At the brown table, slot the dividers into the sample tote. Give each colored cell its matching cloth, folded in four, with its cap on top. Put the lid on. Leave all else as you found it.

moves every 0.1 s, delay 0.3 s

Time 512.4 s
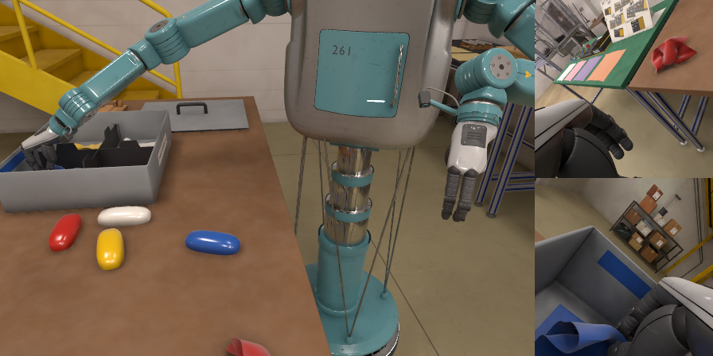C529 R351617468486599500401486499000t513537625i519551625m503551626e434540508 L575586381500600500536500593034t515478624i521429625m504429625e656549417

R500501499500506500500
R500501499500506500500
R500501500500506500500
R500501500500505500500
R499501500500503500500
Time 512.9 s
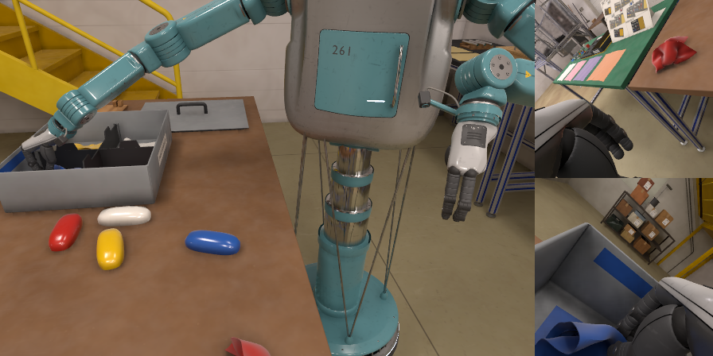C529 R351617468486599501401486508000t513537625i519551625m503551626e435541505 L575586381500600500536500593034t515478624i521429625m504429625e656549417

hold
R500500500500501500500
hold
R500500500
hold
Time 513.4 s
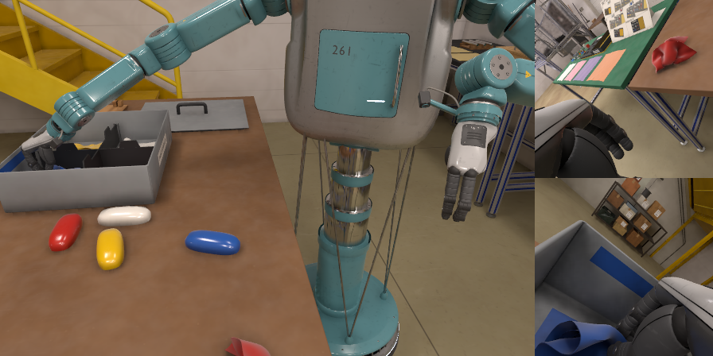C529 R350618468486599502402486515000t513537625i519551625m503551626e436542501 L575586381500600500536500593034t515478624i521429625m504429625e656549417

Rt504518494i501489496m501495497
R501500500t503507497i502500499m501503498
Rt502494499i502512500m501513500
Rt501489500i501517501m501513500
Rt500487501i500516500m500513501
Rt500493501i500507500m500506500
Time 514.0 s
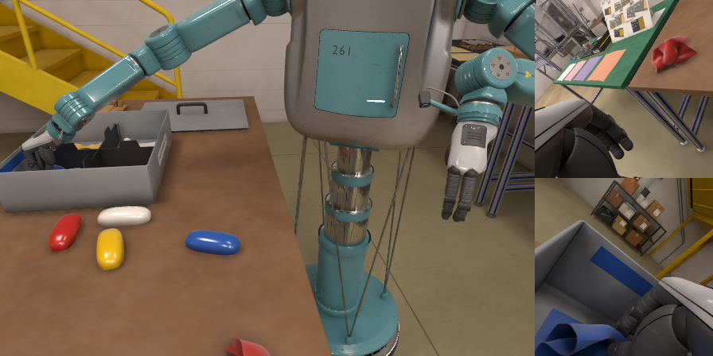C529 R351618468486599502402486516001t514537624i521552626m504554625e436542501 L575586381500600500536500593034t515478624i521429625m504429625e656549417

Rt500498500
hold
hold
R501499500
R502498500
R502497501
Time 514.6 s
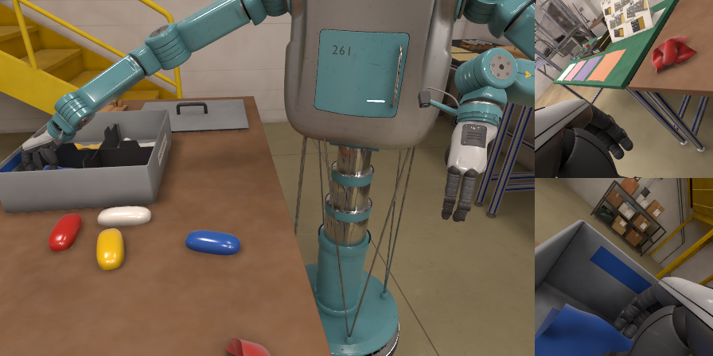C529 R351618468486599502402486516026t515526624i521568626m504568625e436542502 L575586381500600500536500593034t515478624i521429625m504429625e656549417

R502496501
R501495501e496493506
R501496500
hold
hold
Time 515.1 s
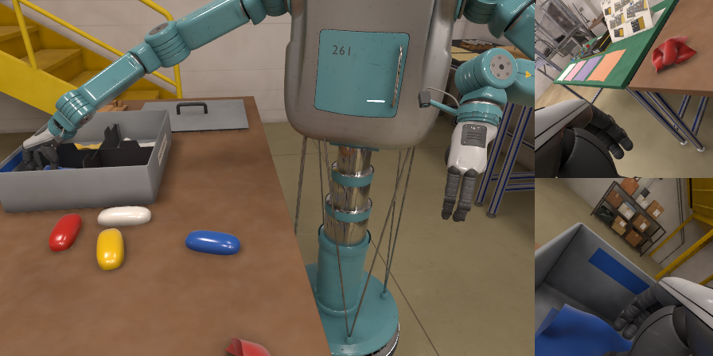C529 R352616468486599502402486516026t515526624i521568626m504568625e435541504 L575586381500600500536500593034t515478624i521429625m504429625e656549417

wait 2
R500496500500499500500
R500490500500498499500
R500485501500497499500
R501480500500496499500
R501475500500495498500
